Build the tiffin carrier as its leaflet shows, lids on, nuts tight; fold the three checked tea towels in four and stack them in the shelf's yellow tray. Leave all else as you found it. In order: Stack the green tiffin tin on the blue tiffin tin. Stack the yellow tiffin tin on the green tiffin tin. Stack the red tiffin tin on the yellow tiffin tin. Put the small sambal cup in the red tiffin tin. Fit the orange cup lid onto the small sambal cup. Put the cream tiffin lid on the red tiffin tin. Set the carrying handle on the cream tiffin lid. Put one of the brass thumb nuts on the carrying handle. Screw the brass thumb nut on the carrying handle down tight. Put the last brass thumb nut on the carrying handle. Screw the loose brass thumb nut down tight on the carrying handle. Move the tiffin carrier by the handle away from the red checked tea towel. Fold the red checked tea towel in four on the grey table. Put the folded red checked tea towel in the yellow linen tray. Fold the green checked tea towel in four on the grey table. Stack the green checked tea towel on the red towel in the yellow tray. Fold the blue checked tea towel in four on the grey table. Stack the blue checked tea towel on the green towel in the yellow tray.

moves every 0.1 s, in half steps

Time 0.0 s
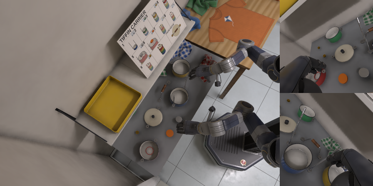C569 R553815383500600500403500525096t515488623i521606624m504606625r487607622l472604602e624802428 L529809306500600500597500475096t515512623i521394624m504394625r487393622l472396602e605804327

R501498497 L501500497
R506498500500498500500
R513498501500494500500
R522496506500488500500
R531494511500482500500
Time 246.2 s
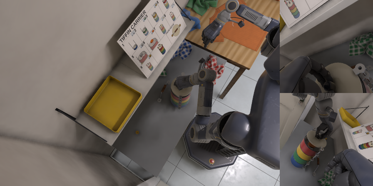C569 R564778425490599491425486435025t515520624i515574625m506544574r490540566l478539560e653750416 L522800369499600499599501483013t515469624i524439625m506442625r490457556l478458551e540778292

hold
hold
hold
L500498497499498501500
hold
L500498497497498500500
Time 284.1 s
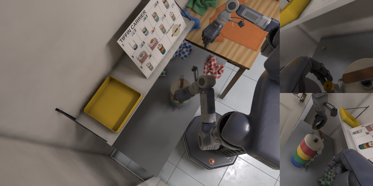C569 R564778425490599491425486435025t515520624i515574625m506544574r490540566l478539560e653750416 L520801350500600500598500520016t515468624i524437626m506437625r490457556l478458551e549780283

L500506494
L500504494503500500500
L502506496
L502506496
L500504497
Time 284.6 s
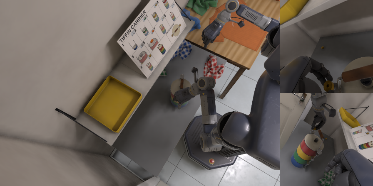C569 R564778424490599491425486435025t515520624i515574625m506544574r490540566l478539560e653750416 L520803350500600502598500520016t515468624i524437626m506437625r490457556l478458551e552780281

L500504497
L500506497
hold
L502502496
hold
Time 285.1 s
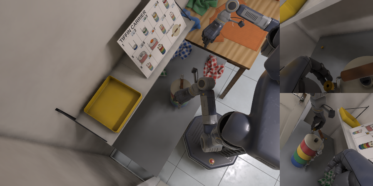C569 R564778425490599491425486435025t515520624i515574625m506544574r490540566l478539560e653750416 L520804350500600502598500520016t515468624i524437626m506437625r490457556l478458551e552780281

hold
Lt502490497
hold
L500500497
L500502497
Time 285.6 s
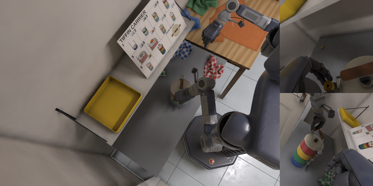C569 R564778425490599491425486435025t515520624i515574625m506544574r490540566l478539560e653750416 L520804350500600502598500520016t516468624i524437626m506437625r490457556l478458551e552780281

L500504497
L500504497
L500504497
L500504497
hold
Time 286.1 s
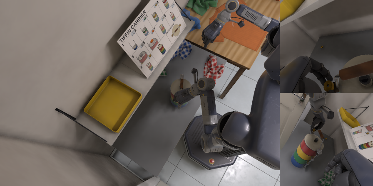C569 R564778425490599491425486435025t515520624i515574625m506544574r490540566l478539560e653750416 L520806350500600502598500520016t516468624i524437626m506437625r490457556l478458551e553780280

hold
hold
L500502497
L500504497497504500500
L500502497497516500500
L500500497500530500500
